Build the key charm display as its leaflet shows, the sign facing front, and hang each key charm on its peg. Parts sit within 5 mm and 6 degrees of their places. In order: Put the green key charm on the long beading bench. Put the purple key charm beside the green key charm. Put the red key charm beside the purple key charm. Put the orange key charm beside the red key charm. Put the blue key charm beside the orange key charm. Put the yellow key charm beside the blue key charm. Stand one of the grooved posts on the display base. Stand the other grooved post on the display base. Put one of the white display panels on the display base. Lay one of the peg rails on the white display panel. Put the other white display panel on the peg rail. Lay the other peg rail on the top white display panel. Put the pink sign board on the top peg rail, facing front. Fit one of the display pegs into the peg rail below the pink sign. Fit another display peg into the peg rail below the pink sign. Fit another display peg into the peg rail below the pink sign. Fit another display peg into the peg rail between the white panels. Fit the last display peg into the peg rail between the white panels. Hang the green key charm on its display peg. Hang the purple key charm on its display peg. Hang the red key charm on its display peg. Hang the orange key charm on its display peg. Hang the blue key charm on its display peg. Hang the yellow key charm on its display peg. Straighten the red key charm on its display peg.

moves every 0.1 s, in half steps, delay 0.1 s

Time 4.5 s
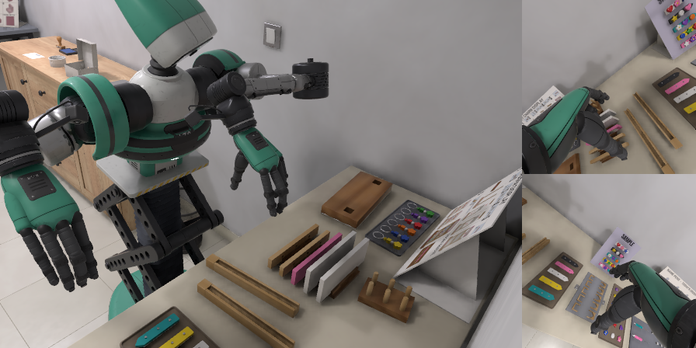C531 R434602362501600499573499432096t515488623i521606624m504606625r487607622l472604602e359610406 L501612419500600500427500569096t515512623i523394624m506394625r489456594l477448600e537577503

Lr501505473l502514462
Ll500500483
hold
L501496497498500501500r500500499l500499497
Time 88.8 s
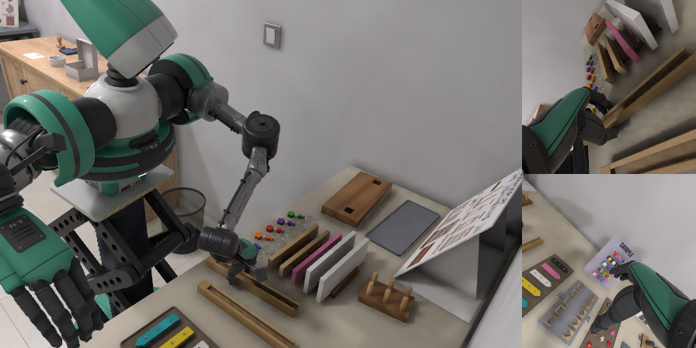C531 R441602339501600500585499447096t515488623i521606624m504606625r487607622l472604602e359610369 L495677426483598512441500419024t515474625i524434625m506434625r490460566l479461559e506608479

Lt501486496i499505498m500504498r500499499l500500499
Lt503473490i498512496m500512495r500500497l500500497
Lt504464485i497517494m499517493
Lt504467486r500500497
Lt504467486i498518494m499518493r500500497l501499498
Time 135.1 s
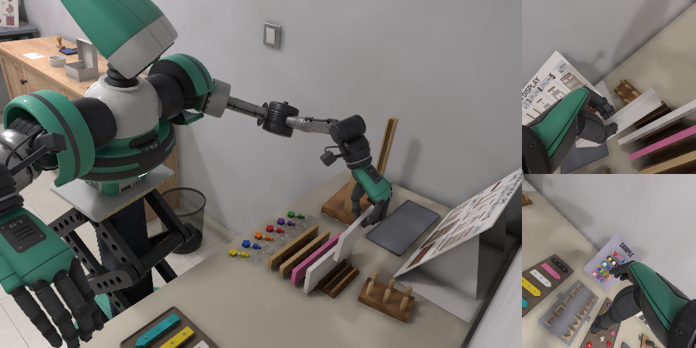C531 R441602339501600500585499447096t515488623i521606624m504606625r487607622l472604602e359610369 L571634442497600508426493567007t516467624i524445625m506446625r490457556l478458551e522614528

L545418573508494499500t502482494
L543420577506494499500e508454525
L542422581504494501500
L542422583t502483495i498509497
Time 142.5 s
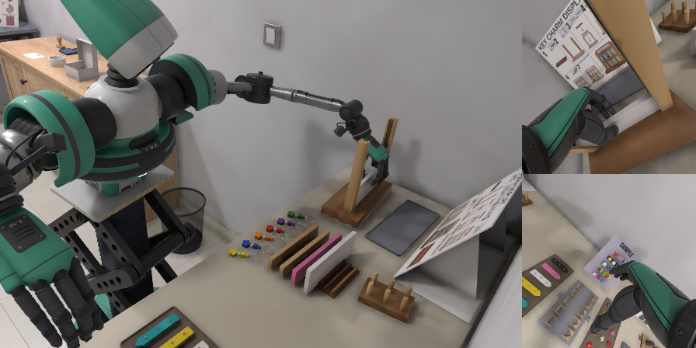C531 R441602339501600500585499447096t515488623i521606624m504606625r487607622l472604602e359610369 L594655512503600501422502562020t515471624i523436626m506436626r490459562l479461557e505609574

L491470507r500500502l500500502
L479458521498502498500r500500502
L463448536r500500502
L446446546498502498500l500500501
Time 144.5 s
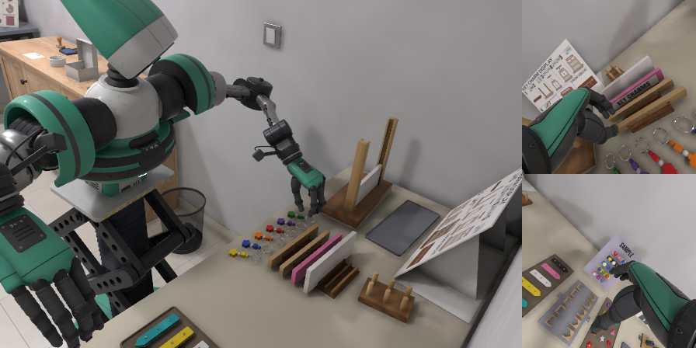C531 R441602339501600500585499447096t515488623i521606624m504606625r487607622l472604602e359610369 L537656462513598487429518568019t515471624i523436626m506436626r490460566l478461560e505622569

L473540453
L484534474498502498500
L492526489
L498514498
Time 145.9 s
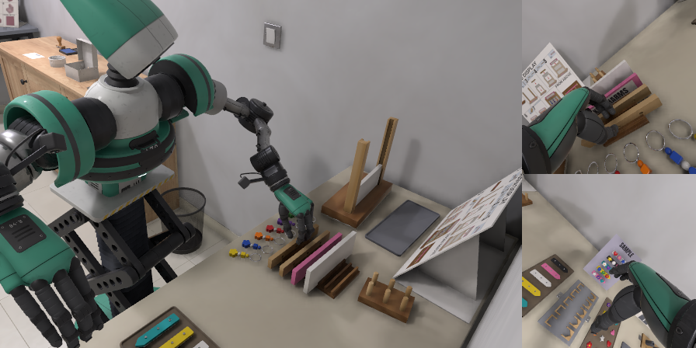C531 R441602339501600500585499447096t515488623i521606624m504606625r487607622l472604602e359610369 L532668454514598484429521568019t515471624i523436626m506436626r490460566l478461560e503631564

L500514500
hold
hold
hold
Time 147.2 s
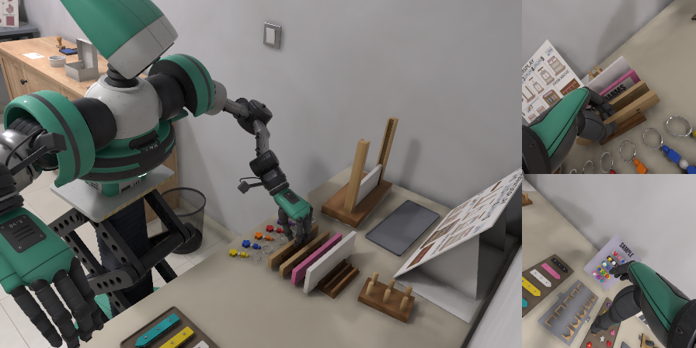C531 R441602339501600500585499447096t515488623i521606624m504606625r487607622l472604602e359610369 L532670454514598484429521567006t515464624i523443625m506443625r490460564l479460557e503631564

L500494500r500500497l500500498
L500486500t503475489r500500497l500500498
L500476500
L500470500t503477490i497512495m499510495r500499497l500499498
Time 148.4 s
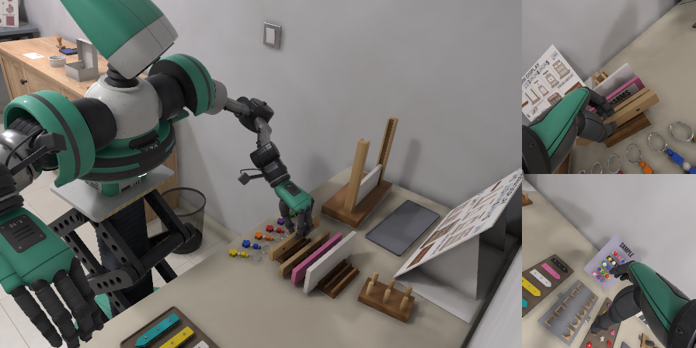C531 R441602339501600500585499447096t515488623i521606624m504606625r487607622l472604602e359610369 L532664454514598484429521568006t515464624i523443625m506443625r490458556l478458551e504630564

L505490509
L511478521
L517466536500498500500t503477490i498513495m499510495
L526452553t503478491
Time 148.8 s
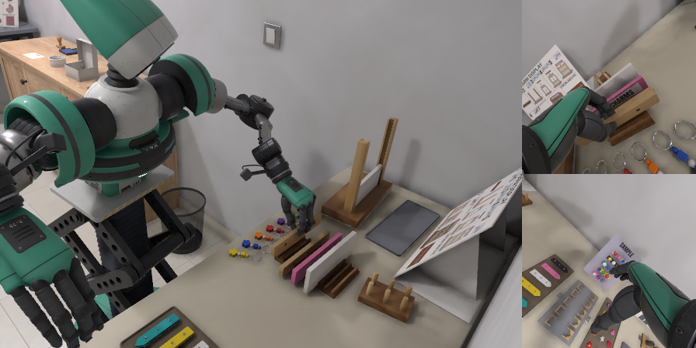C531 R441602339501600500585499447096t515488623i521606624m504606625r487607622l472604602e359610369 L534660458514598484429521567006t515464624i523443625m507442625r490457556l478458551e504625568

L534440568500496500500
L539430575500496500500
L542426581
L542424581500496500500t502479491i498512495m499509495
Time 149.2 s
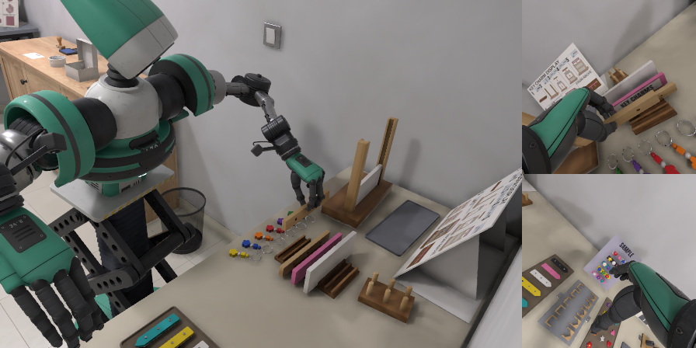C531 R441602339501600500585499447096t515488623i521606624m504606625r487607622l472604602e359610369 L542647472515598485428521566006t515464624i523443625m506443625r490457556l478458551e500605580

L544422581
L546422580500496500500e440386535
L549422578t503477490i498512495m500510496e441410524
L553424575500496502500t504474489i498513495m500511495
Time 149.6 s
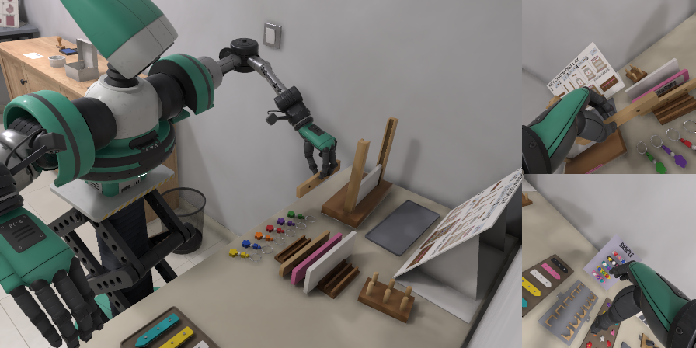C531 R440602339501600500584499446096t515488623i521606624m504606625r487607622l472604602e359610369 L551632488515598485426522564006t515464624i523443625m506443624r490457556l478458551e488582588

L556428571t504473488i498514494
L562424566t503474488
L567424559500498500500t503475489i497513494
L574426554i497512495
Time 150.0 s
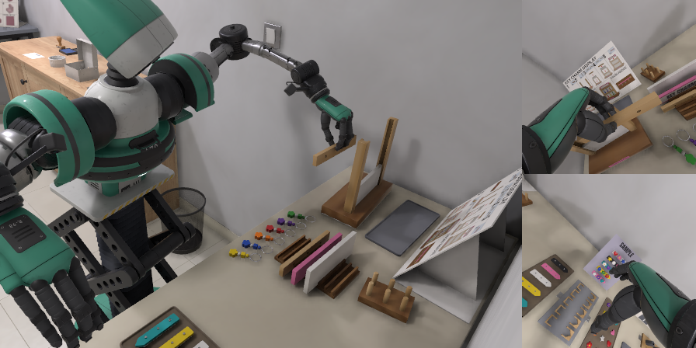C531 R441602339501600500585499447096t515488623i521606624m504606625r487607622l472604602e359610369 L563617502515598485425521563006t515464624i524444625m507442625r490457556l478458551e483576589

L581430547502498500500
L586438536502498500500t504476490m499511495
L587450528500496500500
L582464523e595626430
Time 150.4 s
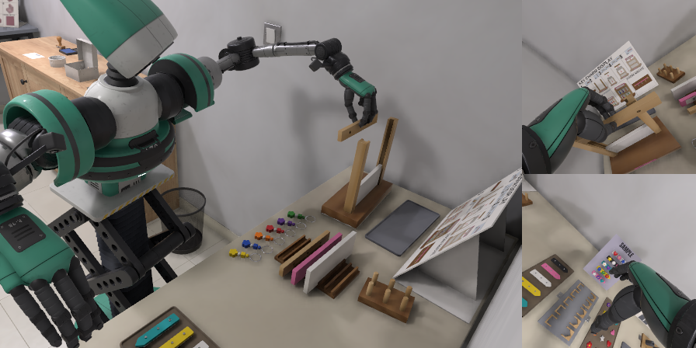C531 R440602339501600500584499447096t515488623i521606624m504606625r487607622l472604602e359610369 L580604510515598486424521562006t515464624i524443625m507442625r490457556l478458551e496591584

L573478516500496500500t504477490m499510495
L559486506
L539500503
L522508501
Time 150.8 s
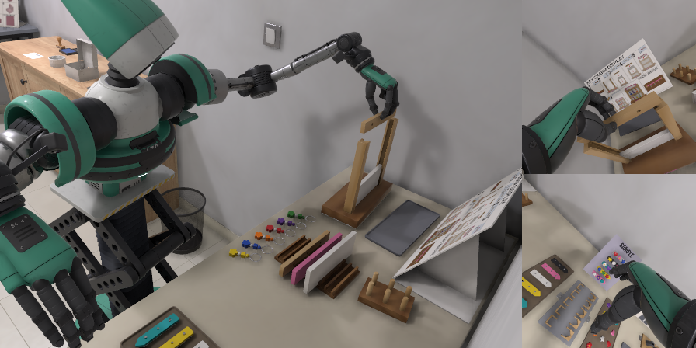C531 R441602339501600500585499447096t515488623i521606624m504606625r487607622l472604602e359610369 L592601512515598485424521561006t515464624i524443625m507442625r490457556l478458551e507604573

L510510501
L504508499
L500504500
hold
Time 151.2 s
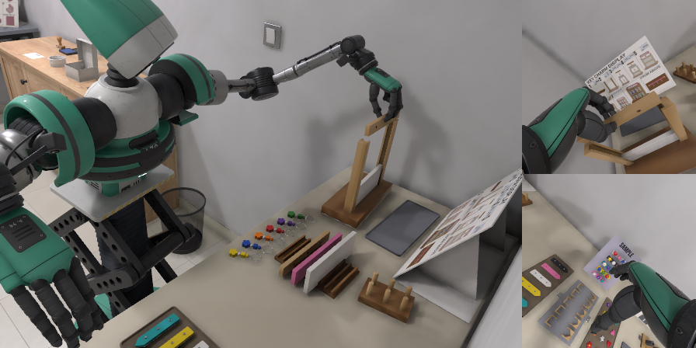C531 R441602339501600500584499447096t515488623i521606624m504606625r487607622l472604602e359610369 L594603512516598486423521561006t515464624i524443625m506442625r490457556l478458551e508605572

hold
hold
hold
L500502500505496503500
L498506502507494507500
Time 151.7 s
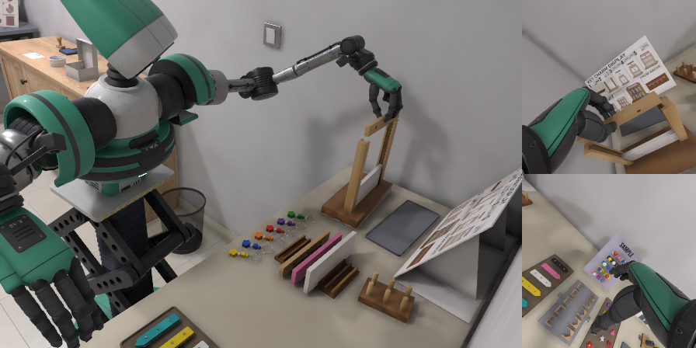C531 R441602339501600500585499447096t515488623i521606624m504606625r487607622l472604602e359610369 L594603513515598487423520560006t515464624i524443625m506442625r490457556l478458551e508605572

L498510502509494509500
L498514502509494509500
L498516500
L498514500502498502500
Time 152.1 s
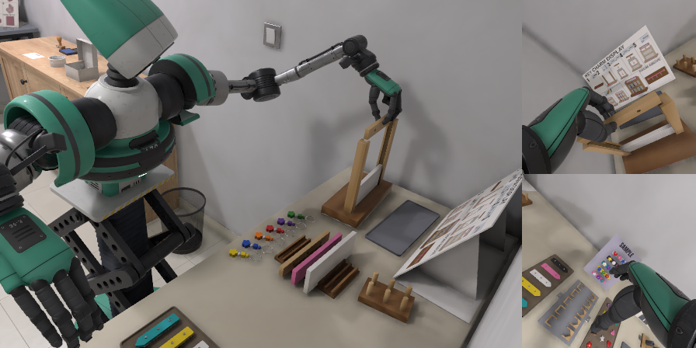C531 R441602339501600500585499447096t515488623i521606624m504606625r487607622l472604602e359610369 L593606513510599493419512558006t515464624i524443625m506442625r490457556l478458551e509605570

L500514500
L500512500
L500512500
L500508500
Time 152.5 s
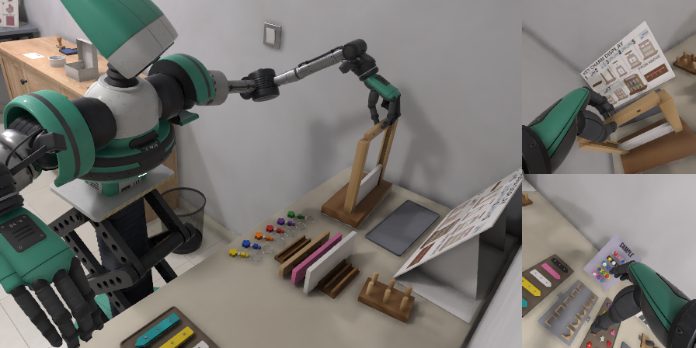C531 R441602339501600500585499447096t515488623i521606624m504606625r487607622l472604602e359610369 L593608513510599493419512558006t515464624i524443625m506442625r490457556l478458551e508605571

hold
hold
hold
L498506500
L498516500
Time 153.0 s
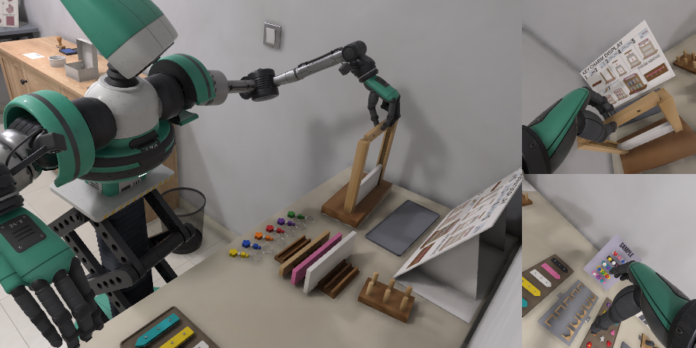C531 R441602339501600500585499447096t515488623i521606624m504606625r487607622l472604602e359610369 L593609513510599493419512558006t515464624i524443625m506442625r490457556l478458551e508605571

L500534500
L500554500
L500570500
L500578498
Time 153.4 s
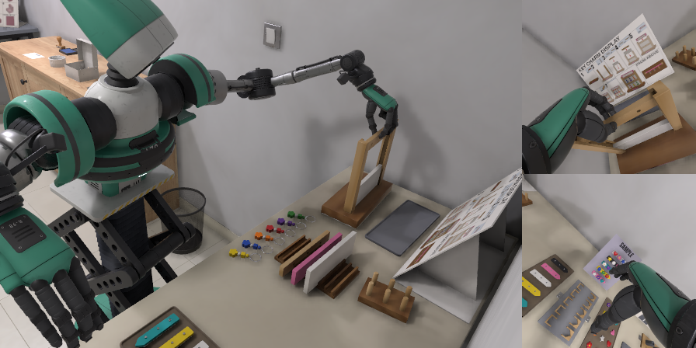C531 R441602339501600500585499447096t515488623i521606624m504606625r487607622l472604602e359610369 L593620513510599493419512558006t515464624i524443625m506442625r490457556l478458551e505606575

L500580500
L500580498502500498500
L500576500t503476490m499511495
L498572500
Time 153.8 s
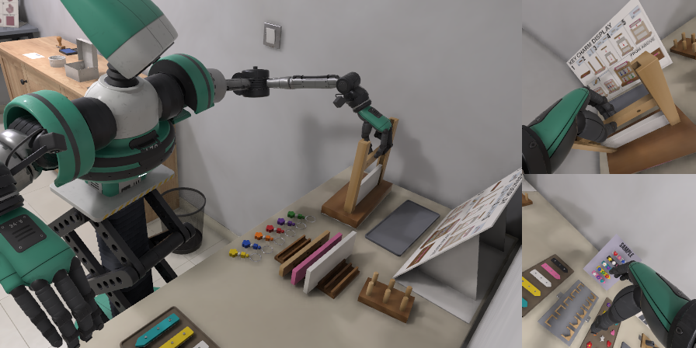C531 R441602339501600500585499447096t515488623i521606624m504606625r487607622l472604602e359610369 L593636513511599494419512558006t515464624i524443625m506442625r490457556l478458551e502606578

L498558500
L500542498
L500526498
L500516500
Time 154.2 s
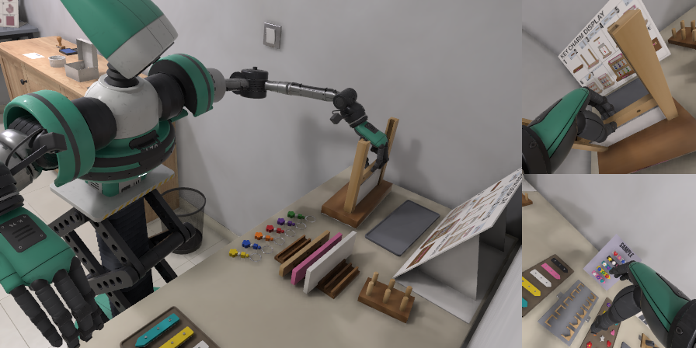C531 R441602339501600500585499447096t515488623i521606624m504606625r487607622l472604602e359610369 L593646512511599494419512558006t515464624i524443625m506442625r490457556l478458551e501607579

L500506500
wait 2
Lt502482493i498509497m499508496
Lt501494498i499503499m500503499
Lt500501500i500499500m500499500
Lt500501500i500499500m500499500
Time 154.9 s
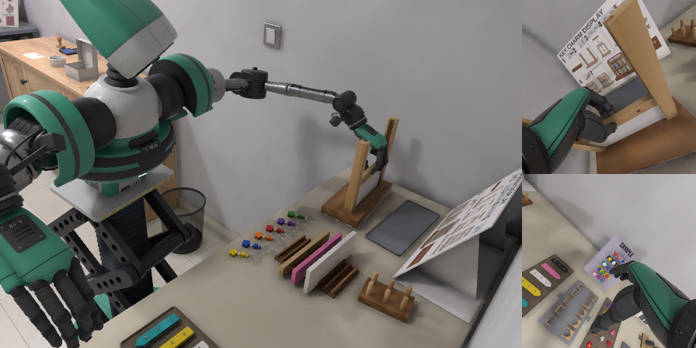C531 R440602339501600500585499447096t515488623i521606624m504606625r487607622l472604602e359610369 L593646512511599494419513558008t515466624i524443625m506442625r490457556l478458551e501607579

Lt500501500i500498500m500498500
Lt500502500i500498500m500498500
L500500500t500505500i500495500m500495500r500501501l500501501
Li500495500r500501502l500500503
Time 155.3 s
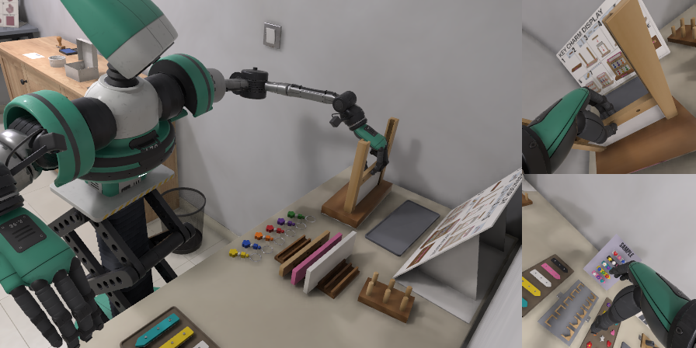C531 R441602339501600500585499447096t515488623i521606624m504606625r487607622l472604602e359610369 L593646512511599494419512558014t514468624i524440625m506439625r490457556l478458551e501607579

Lr500502506l500501504
Lr500501504l501503504
Lr500502506l501502505
L500494500r500501505l501500503
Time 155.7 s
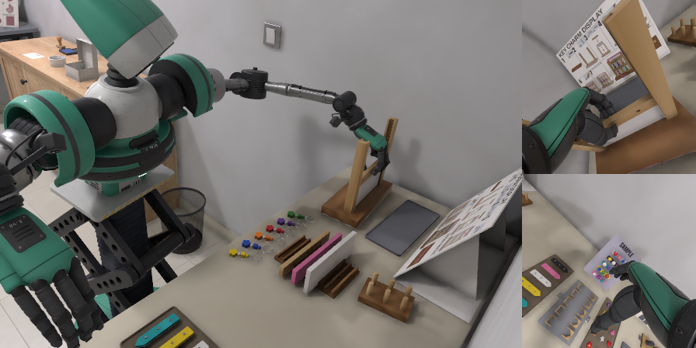C531 R441602339501600500585499447096t515488623i521606624m504606625r487607622l472604602e359610369 L593647512511599494419512558021t514471624i524436625m506436625r490459561l478461556e501607579

L500486500l500499503
L505472495498500498500l500500502
L515456490r500500501
L529440480495502497500
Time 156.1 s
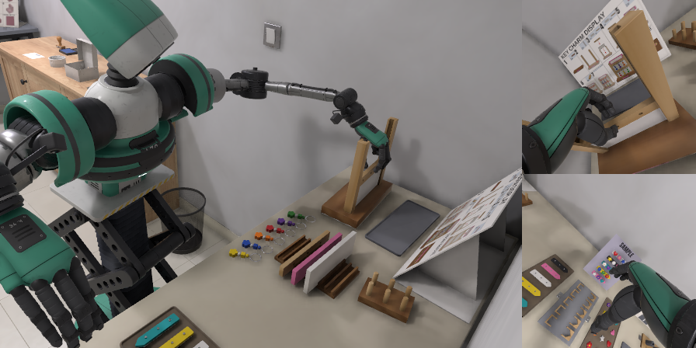C531 R440602339501600500585499447096t515488623i521606624m504606625r487607622l472604602e359610369 L595641512512599493419514558021t514471624i524436625m506436625r490460565l478461559e502608578

L538428466491502493500l501500500
L539424448491502491500
L533426431491502491500
L516438411491504493500
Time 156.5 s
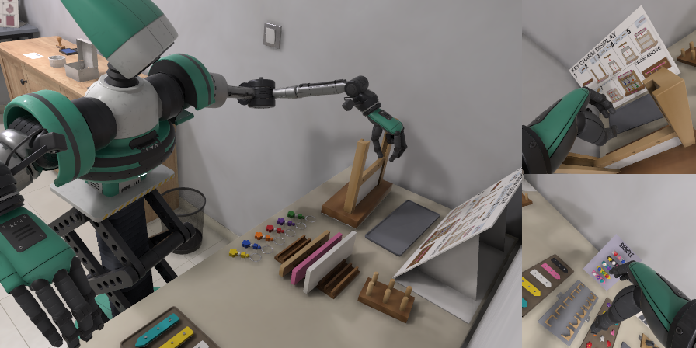C531 R441602339501600499584499447096t515488623i521606624m504606625r487607622l472604602e359610369 L602627502516598487421521558021t514471624i524436625m506436625r490460566l479461559e510614566

L494454398491504495500
L470474389494504497500
L454494385498506500500
L440512387500508502500
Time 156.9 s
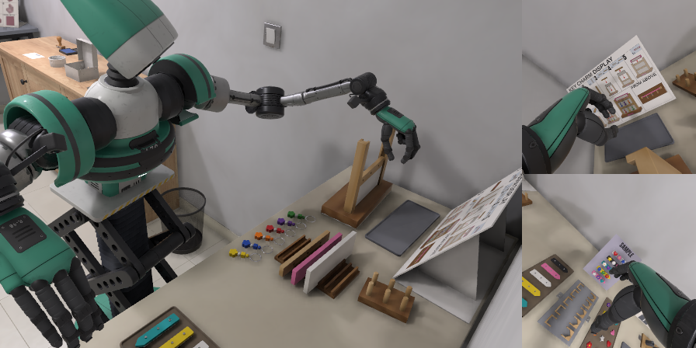C531 R441602339501600500585499447096t515488623i521606624m504606625r487607622l472604602e359610369 L598620480517597482424524560021t514471624i524436625m506436625r490460566l479461559e515616555

L428524393503508504500e509516466
L421536400503506506500e506518471
L418544406505506507500
L413552411507506507500
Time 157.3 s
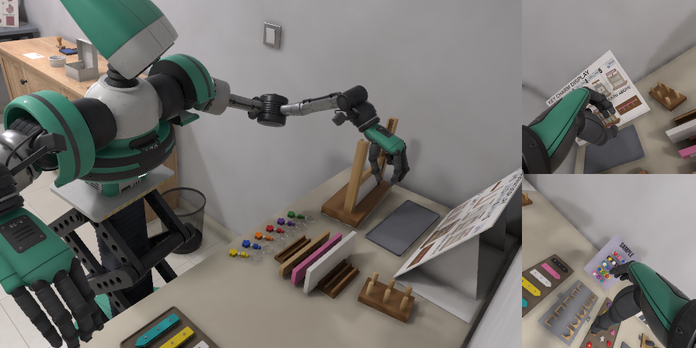C531 R441602339501600500585499447096t515488623i521606624m504606625r487607622l472604602e359610369 L582627459513598484426520564021t514471624i524436625m506436625r490460566l479461559e517620548

L410556418507506507500
L410560422507506507500
L413562425507504507500
L422564434507504505500
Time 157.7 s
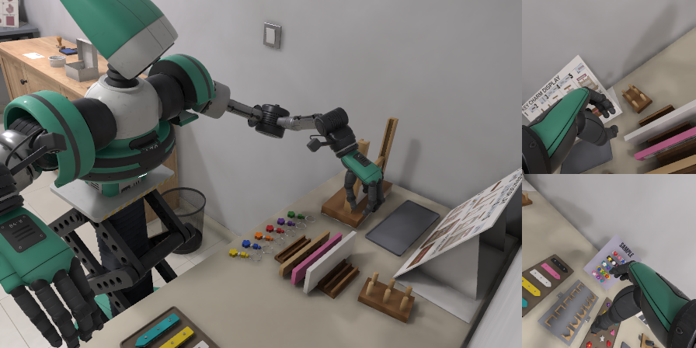C531 R441602339501600500584499447096t515488623i521606624m504606625r487607622l472604602e359610369 L564639443508599489427513567021t514471624i524436625m506436625r490460566l479461559e517626540

L436564446506504503500
L454556462505504503500
L470548476
L486534488
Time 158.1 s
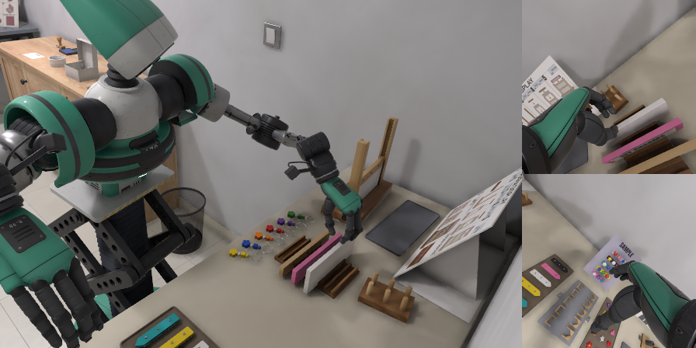C531 R441602339501600500585499447096t515488623i521606624m504606625r487607622l472604602e359610369 L554651434505600492429509569021t514472624i524436625m506436625r490460566l479461559e515632535

L495522497500500500500
L498510500
hold
hold
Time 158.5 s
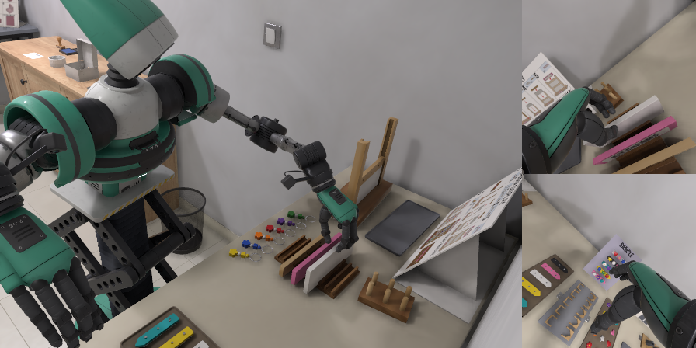C531 R441602339501600500585499447096t515488623i521606624m504606625r487607622l472604602e359610369 L553654434505600492429509569021t514471624i524436625m506436625r490460566l479461559e514633535

hold
L500506500
L500514500502500498500
L500526500
L498532500
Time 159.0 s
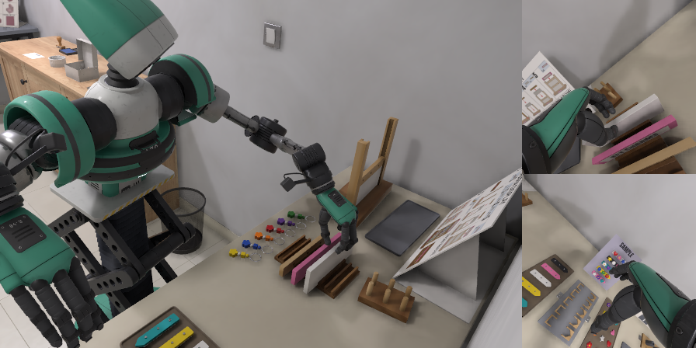C531 R441602339501600500585499447096t515488623i521606624m504606625r487607622l472604602e359610369 L553656434506600493429509569021t514471624i524436625m506436625r490460566l479461559e513634535

L498530500500498500500e497504505
L500520500
L502508500
hold
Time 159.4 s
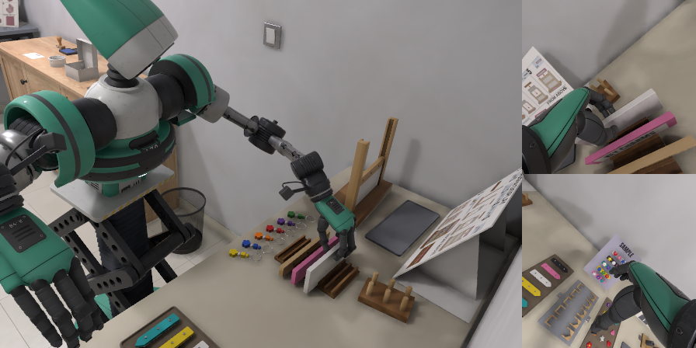C531 R441602339501600500585499447096t515488623i521606624m504606625r487607622l472604602e359610369 L553661434506600493428509569021t514472624i524436625m506436625r490460566l479461559e513634536

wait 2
Lt501496500i499504500m500505500
hold
Li500505500m500505500
Lt500497501i500505500m500505500
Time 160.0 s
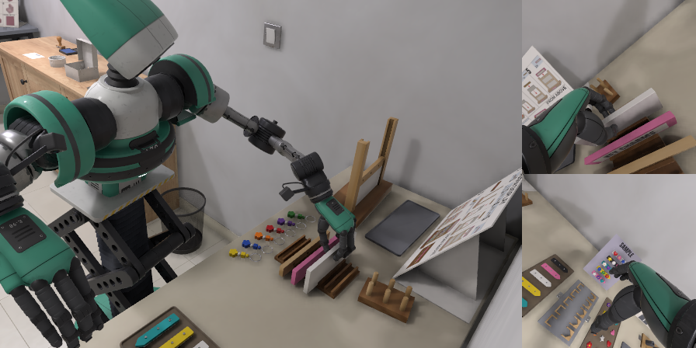C531 R441602339501600500585499447096t515488623i521606624m504606625r487607622l472604602e359610369 L553661434506600493428509569014t515468624i523439625m506440625r490460566l479461559e513634536

hold
Lt500497500
Lt501493498i499503499m500503499
Lt502480492i498509496m499508495r500500497l500500498
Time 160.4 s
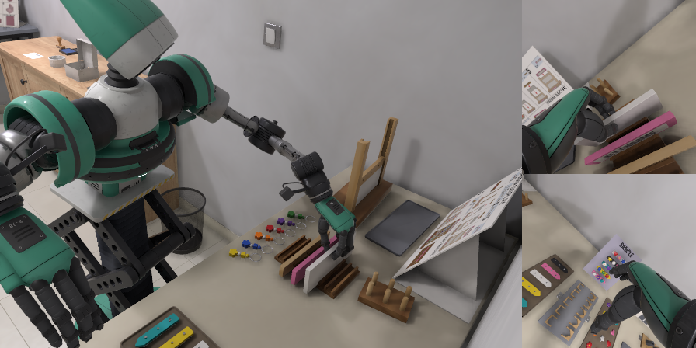C531 R441602339501600500585499447096t515488623i521606624m504606625r487607622l472604602e359610369 L553661434506600493428509569009t515467625i524443626m506443626r490460566l479461559e513634536

Lt503471487i497514494m499514492
Lt503474488m499513493r500500497l501500497
L498496500t503472487i498515494m499515493r500500497
L498494500t503471487l501499498
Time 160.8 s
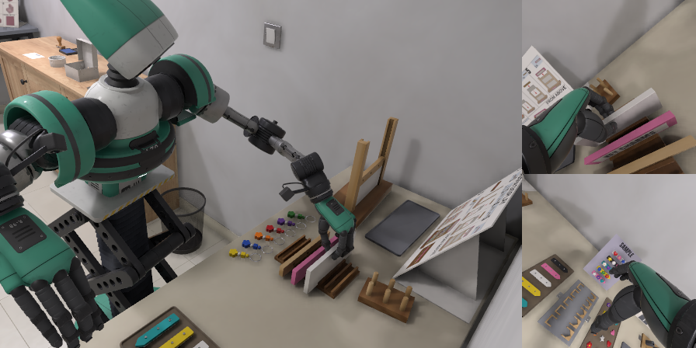C531 R441602339501600500585499447096t515488623i521606624m504606625r487607622l472604602e359610369 L553661434506600493428509569006t515464624i523443625m506443625r490460563l479461557e513634536

L500488500t503472488r500500497l500500498
L500480502t503474489i497514495m499514493l500500498
L505466505502500500500t502476490i497512495m499512494r500499497l500500498
L510452513t502479492i497510496m499511495r500499497l500499498
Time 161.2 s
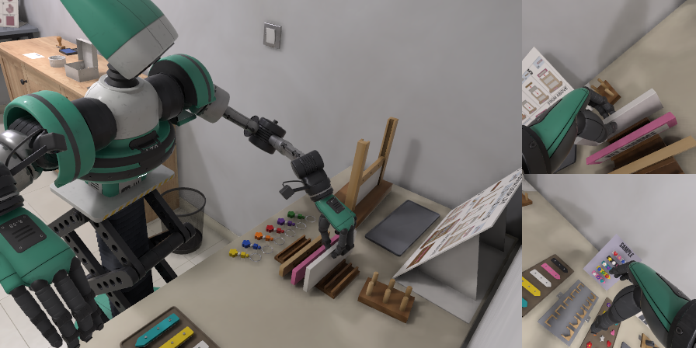C531 R441602339501600500585499447096t515488623i521606624m504606625r487607622l472604602e359610369 L553659434506600493428509569006t515465624i524444625m506444625r490460560l479460554e514633535

L521436523504498499500t502481493i498509496m500509495l500499498
L529426534506498499500t502483494m500509496r500499498l500499498
L541414547510496499500t501483494i499508497m500508496
L546406554510496499500r500499499l500499499
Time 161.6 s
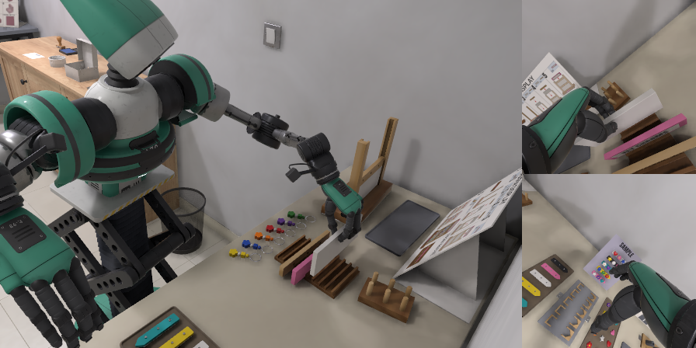C531 R441602339501600500585499447096t515488623i521606624m504606625r487607622l472604602e359610369 L558646439507600497427507568007t515465624i524444625m506444625r490459557l478459552e517627536

L551402562510496499500i498508497r500498499
L552406567510496501500t501481493i498509497m499509495
L552408571508496501500t502480493
L553410575506496501500t502480492i498510496m499510495
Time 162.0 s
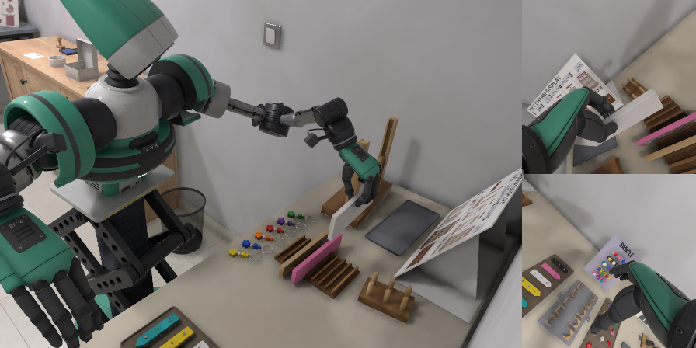C531 R441602339501600500585499447096t515488623i521606624m504606625r487607622l472604602e359610369 L568627452507600504425503567007t515465624i524444625m506444625r490457556l478458551e520618538

L552412580506494499500e509450521
L550416584504494499500e507450523
L546418586
L543422589500496502500t502478491i498510496m499511495
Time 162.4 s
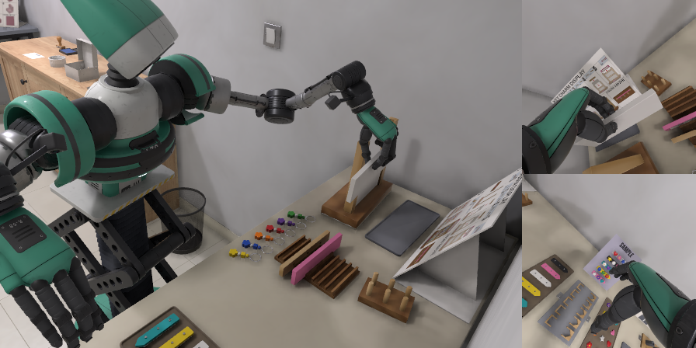C531 R441602339501600500584499447096t515488623i521606624m504606625r487607622l472604602e359610369 L578610469507599507423501564006t515465624i524444625m506444625r490457556l478458551e522608543

L542424595496496503500t502477491i498511496
L538430602494498501500
L536440610492498499500
L532452615490498499500
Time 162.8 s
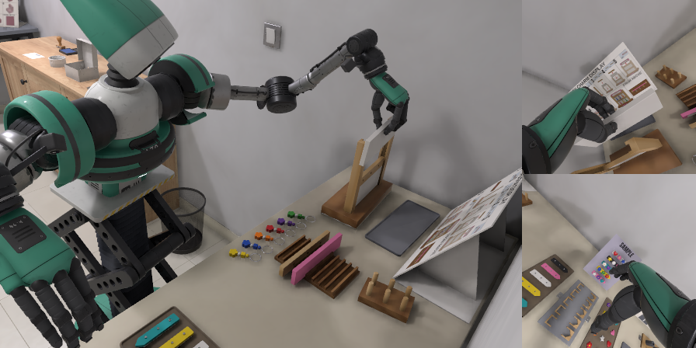C531 R441602339501600500585499447096t515488623i521606624m504606625r487607622l472604602e359610369 L587595488506600504422502563006t515465624i524444625m505444625r490457556l478458551e521602549

L529468607488500500500t502479492i497510496m500510495
L523486592488500500500
L518502568492500499500t502480493i498510496
L510510543496500499500
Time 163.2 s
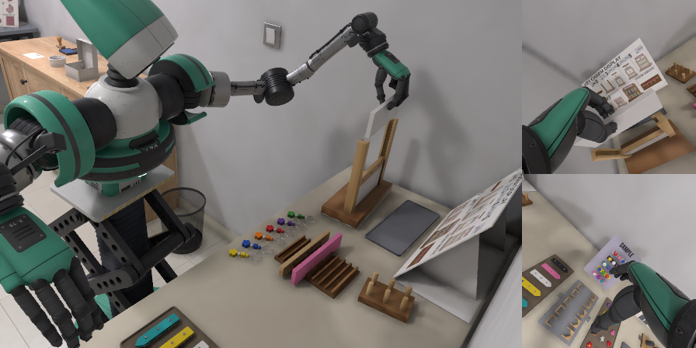C531 R441602339501600500585499447096t515488623i521606624m504606625r487607622l472604602e359610369 L592590508506600496422507562006t515465624i523444625m505444625r490457556l478458551e518601557

L505514522
L501512508
L500508502t501481493i498509497m500509496
hold
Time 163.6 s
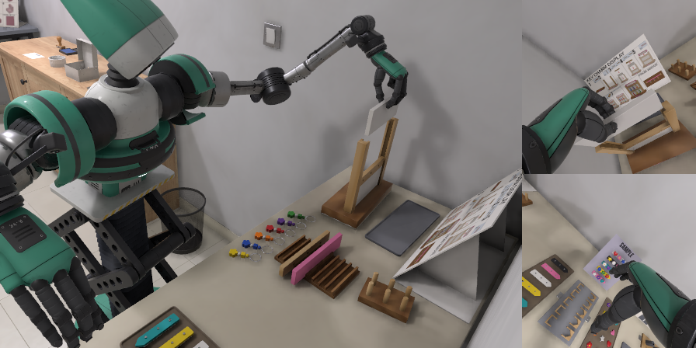C531 R441602339501600500585499447096t515488623i521606624m504606625r487607622l472604602e359610369 L593593513507600495422509562007t515466624i524444625m506444625r490457556l478458551e516602560

L498500500t501482494
Li498508497m500508496
Lt501483494
L500498500t501484494
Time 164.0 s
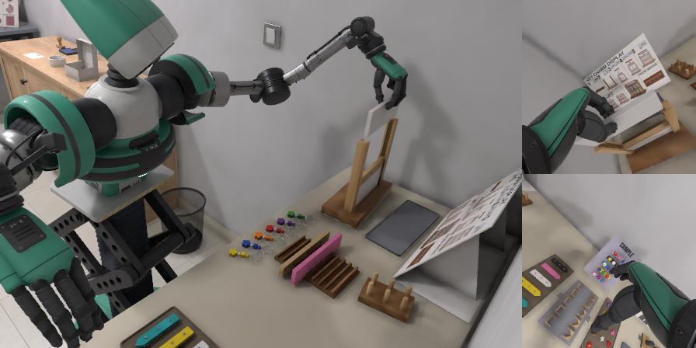C531 R441602339501600500585499447096t515488623i521606624m504606625r487607622l472604602e359610369 L593593513507600495422509562007t515466624i523444626m507444625r490457556l478458551e516602560

Lt501485495i499507497m499507496
L500500500498500500500
L500502500t501484494
L498506500t501481493i499509497m499509496
L498510500t502479492i499510496m499510495
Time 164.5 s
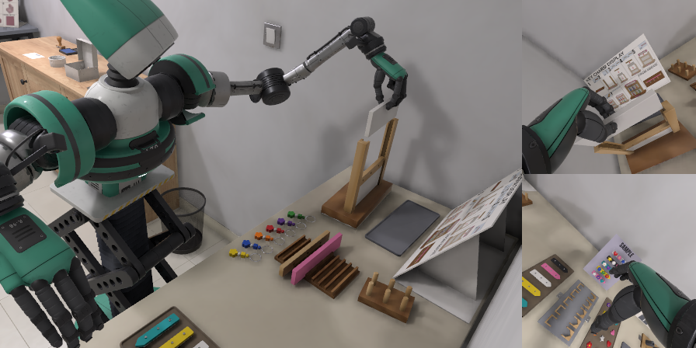C531 R441602339501600500585499447096t515488623i521606624m504606625r487607622l472604602e359610369 L593593513507600494422509562007t515465624i523443625m506443625r490457556l478458551e516602560

L498514500498498500500t502478491i498511495m499511494
L500514500i498511496
L500514500i498510496m500511495
L500514500t502477490i498512495m500512494
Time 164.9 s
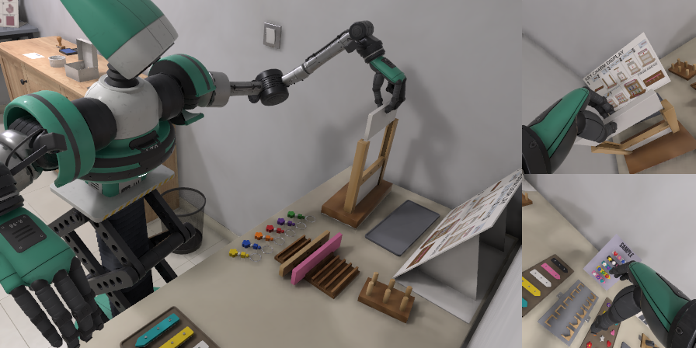C531 R441602339501600500585499447096t515488623i521606624m504606625r487607622l472604602e359610369 L593596513507600493421509561006t515465624i524444625m506444625r490457556l478458551e515604562

L498514500e493500511
L498510500t502478491i498511495m499511494
L498506500
L500504500
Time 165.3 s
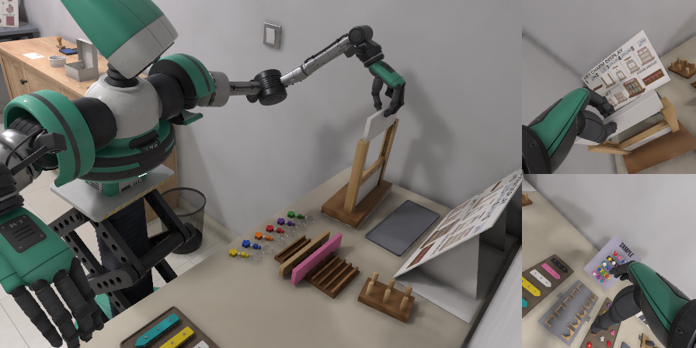C531 R441602339501600500584499447096t515488623i521606624m504606625r487607622l472604602e359610369 L593599513507600493421509561006t515465624i524444625m507444625r490457556l478458551e514604564

hold
hold
hold
hold
